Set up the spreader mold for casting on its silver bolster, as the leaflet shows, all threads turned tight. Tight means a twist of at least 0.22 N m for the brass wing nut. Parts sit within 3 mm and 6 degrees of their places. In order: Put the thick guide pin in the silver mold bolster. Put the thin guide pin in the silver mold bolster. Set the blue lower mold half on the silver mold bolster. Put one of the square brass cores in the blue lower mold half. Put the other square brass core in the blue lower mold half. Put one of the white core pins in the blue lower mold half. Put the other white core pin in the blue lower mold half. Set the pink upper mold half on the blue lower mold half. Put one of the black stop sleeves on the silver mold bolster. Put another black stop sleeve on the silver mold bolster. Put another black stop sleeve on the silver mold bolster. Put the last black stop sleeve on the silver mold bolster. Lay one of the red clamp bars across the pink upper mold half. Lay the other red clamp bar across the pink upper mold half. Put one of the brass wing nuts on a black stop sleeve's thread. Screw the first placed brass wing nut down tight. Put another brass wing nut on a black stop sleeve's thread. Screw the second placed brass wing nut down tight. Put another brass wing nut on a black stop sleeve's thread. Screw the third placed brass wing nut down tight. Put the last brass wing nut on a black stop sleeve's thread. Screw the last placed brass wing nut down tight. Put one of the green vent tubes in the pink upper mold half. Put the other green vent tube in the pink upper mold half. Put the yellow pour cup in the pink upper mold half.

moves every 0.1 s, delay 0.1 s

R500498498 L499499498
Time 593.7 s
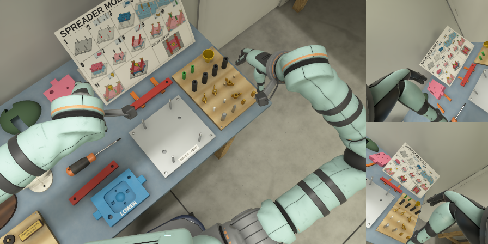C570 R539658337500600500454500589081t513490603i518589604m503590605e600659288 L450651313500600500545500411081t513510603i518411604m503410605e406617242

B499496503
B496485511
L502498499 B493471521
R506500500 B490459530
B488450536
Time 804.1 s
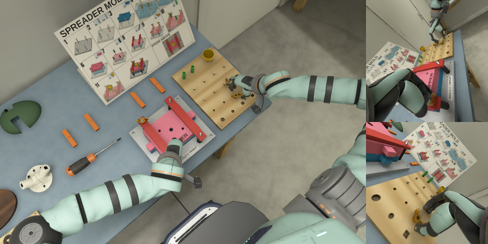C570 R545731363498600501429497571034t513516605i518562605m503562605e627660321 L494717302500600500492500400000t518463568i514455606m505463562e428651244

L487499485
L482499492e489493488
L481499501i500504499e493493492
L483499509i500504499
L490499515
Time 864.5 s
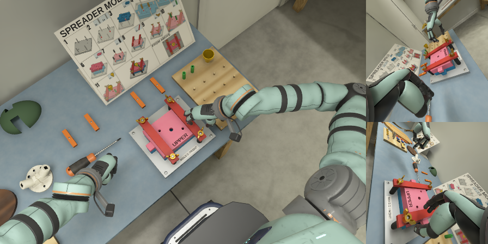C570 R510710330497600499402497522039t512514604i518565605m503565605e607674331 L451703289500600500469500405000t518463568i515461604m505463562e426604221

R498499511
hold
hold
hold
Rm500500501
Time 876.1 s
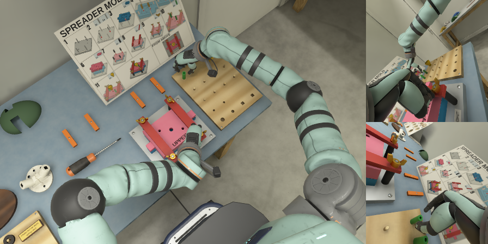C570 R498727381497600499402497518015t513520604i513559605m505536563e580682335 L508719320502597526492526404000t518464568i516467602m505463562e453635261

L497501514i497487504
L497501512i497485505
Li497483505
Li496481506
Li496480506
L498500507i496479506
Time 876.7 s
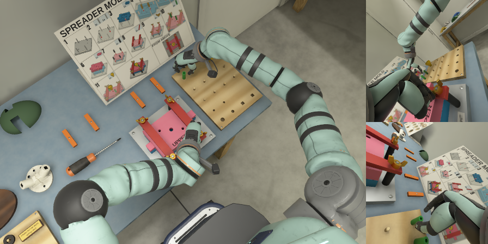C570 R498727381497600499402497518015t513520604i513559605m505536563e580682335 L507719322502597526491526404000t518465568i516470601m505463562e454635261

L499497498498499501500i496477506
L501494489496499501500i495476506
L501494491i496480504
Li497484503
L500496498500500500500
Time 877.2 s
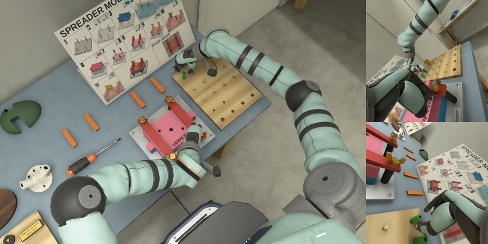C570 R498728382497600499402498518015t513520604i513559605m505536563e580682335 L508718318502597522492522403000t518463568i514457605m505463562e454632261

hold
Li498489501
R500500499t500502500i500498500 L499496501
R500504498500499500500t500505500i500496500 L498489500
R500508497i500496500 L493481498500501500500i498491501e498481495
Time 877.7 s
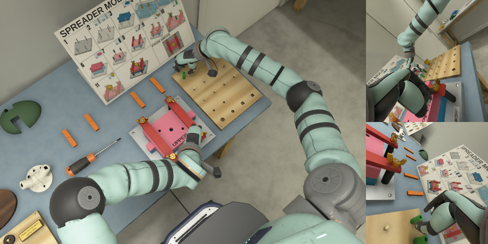C570 R498728381497600499402498518014t513521604i513558605m505536563e580682335 L508717318502598522492522403000t518463568i514455606m505463562e453631260

R500510497t500504500i500496500 L478481490498503500500i498492501
R500509498501500500500t499504500i500495500 L462485480496504501500i500502500
R499504498 L454488475495505501500i501507498
Rt499504500i500495500 L451489475494506501500i501508498e467479468
R500498498t500504500i500495500 L451490475494506501500e473477467
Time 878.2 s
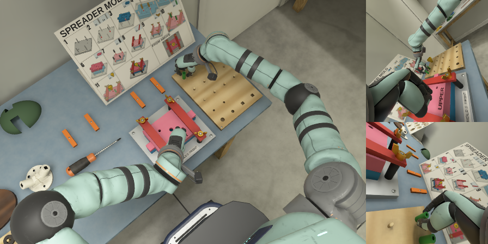C570 R498732381497600500401497517005t512527604i513552605m505536563e580684334 L491709310502599516485517403000t518463568i514456606m505463562e438619248

Rt500504500i500495500 L451489475494506501500i501503499e477476465
Rt501503499i501497499m500500499 L452489475494506501500e481477465
Rt501507497i501493497m500500497 L452489474494506502500i500501500
Rt501508497i501493497 L451490475494506502500i500501500
R500497498t501509497i501491497m500500497 L453491476494505501500i500501500
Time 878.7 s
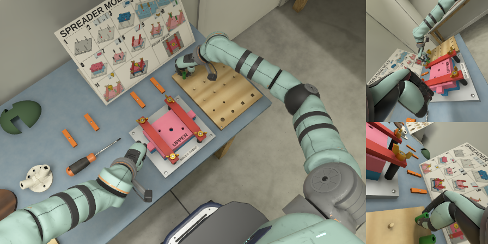C570 R498732381497600500401497517002t512528604i513549605m505537561e580684334 L464704296501600506473506404000t518463568i515459605m505463562e428607228

R500489499t501507498i501493498m500500497 L463495481495504501500
R500479499t501505499i501496499 L476499487496503501500
R500468499t501504499m500500497 L488500493i500499500
R500460498
R499457493t501505499i500496499m500500499 L500499499500500501500
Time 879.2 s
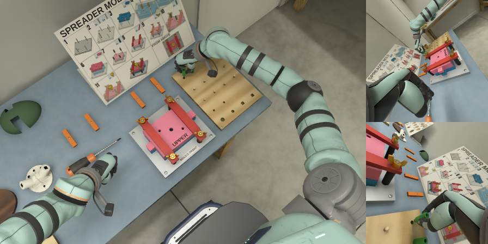C570 R498722381497600500401497517002t512528604i514549605m505537557e582679336 L450703289500600500468500405000t518463568i515461604m505463562e427603223

R496460486
R491467474t501507498i501494498 L500498498i500499501
R487477462i501493498m500500499
R485486455t501508498i501492498
R484492452i501492497m500500498 Li499499500
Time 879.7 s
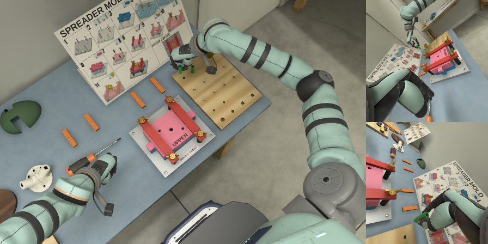C570 R494706368498600501401497517002t513529604i513549605m505537556e585673338 L450703289500600500468500405000t518463568i515461604m505463562e427603223

R483496450t501508498
R483497450m500501498
R483498451
R484499452
R486503456
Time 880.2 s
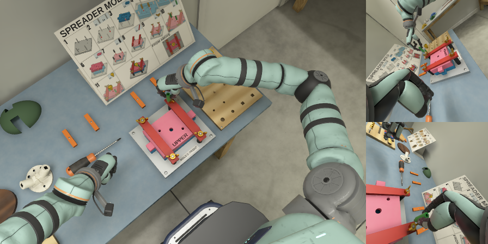C570 R485705342498600500402498517002t512529604i513549605m505538554e580675338 L450703289500600500468500405000t518463568i514460604m505463562e427603223

R488507461
R491512471
R494516480
R497516489i501494499e496516493
R499513495t501505498i500496499
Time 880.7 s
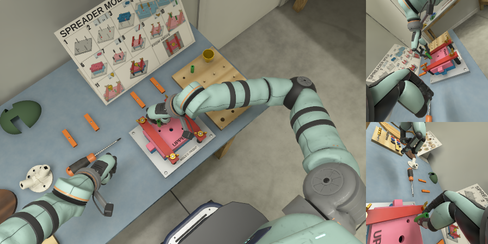C570 R479711326498600500401498517002t512529604i513549605m505538553e575682335 L450703289500600500468500405000t518463568i514460604m505463562e427603223

R501508499t501504499m500499502
hold
Rm500499503
hold
hold
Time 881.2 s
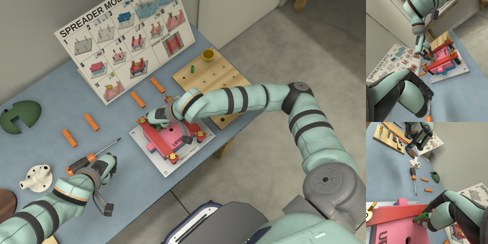C570 R479714325498600500401498517002t512528604i513549605m505536556e575683335 L450703289500600500468500405000t518463568i514460604m505463562e427603223

hold
L501499500
hold
hold
L501499499
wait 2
R500499500
R500500500500500501500
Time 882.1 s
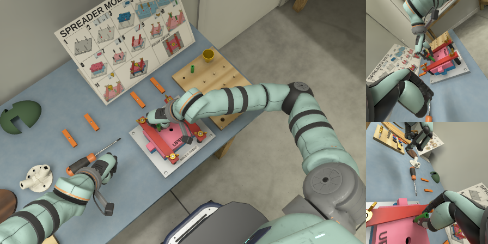C570 R479714326498600500401498517002t512528605i513549605m505536557e575683334 L450703289500600500468500405000t518463568i514460604m505463562e427603223

hold
R501501499
R501502499
R500502499
R500504499
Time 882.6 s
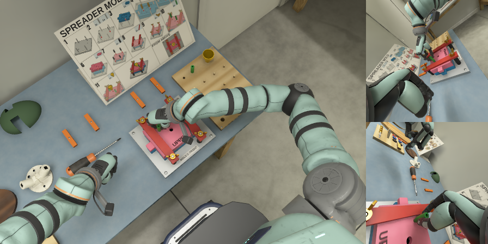C570 R479716326497600500401497517002t512528605i513549605m505536557e576684334 L450703289500600500468500405000t518463568i514460604m505463562e427603223

R501507499
R501505499
hold
hold
R500498499t501504499i500497499
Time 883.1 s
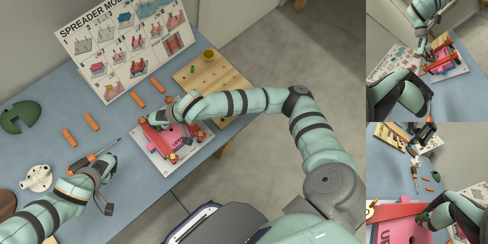C570 R479718326497600500401497517002t512528604i513549605m505536557e576686333 L450703289500600500468500405000t518463568i514460604m505463562e427603223

Rt500501500i500499500
R501498500t500499500i500501500
R501497500t500498500i500501500
Rt500498500i500502500
R500496499t500497500i499502500
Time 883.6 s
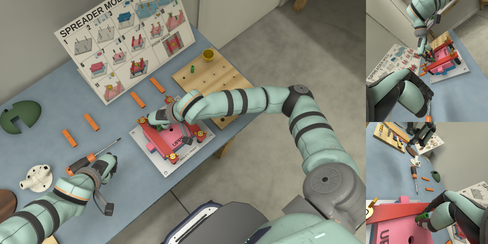C570 R479718326497600500401497517005t512526605i513551606m505537557e576685333 L450703289500600500468500405000t518463568i514460604m505463562e427603223

R500488498t500495500i499506500m500500501
R502481501t501494500i500508500m500500502
R508482516m500501503
R514487531t500497500m500501503
R519494542m500500502
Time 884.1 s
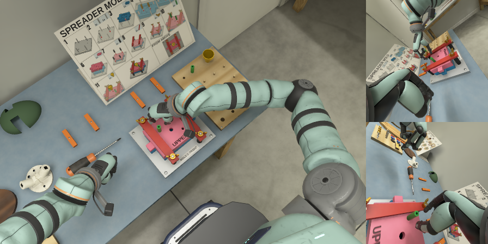C570 R482711333497600500401497517016t513520605i513559606m505537560e579680336 L450703289500600500468500405000t518463568i514460604m505463562e427603223

R522500548m500500502
R522502550
R522502549e511496500
R522502549500500499500m500500501e507498499
R521503548
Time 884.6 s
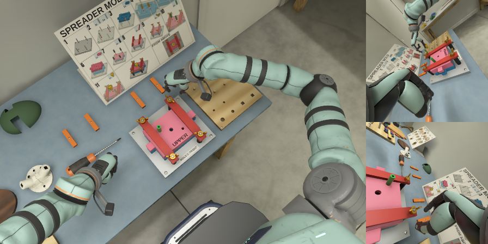C570 R494712360497600499401497516016t512519605i513560606m505537561e588676337 L450703289500600500468500405000t518463568i514460604m505463562e427603223

R520504547
R520506544
R518509538
R515513532
R510517523
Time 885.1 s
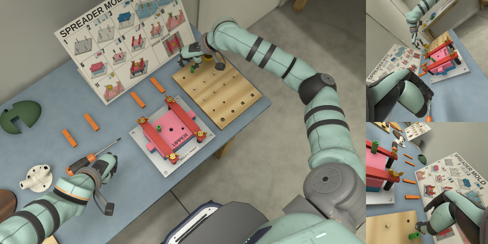C570 R504718384497600499401497516016t512519605i513560606m505537562e586676337 L450703289500600500468500405000t518463568i514460604m505463562e427603223

R506521514
R504520507
R502516502
R500508499
hold
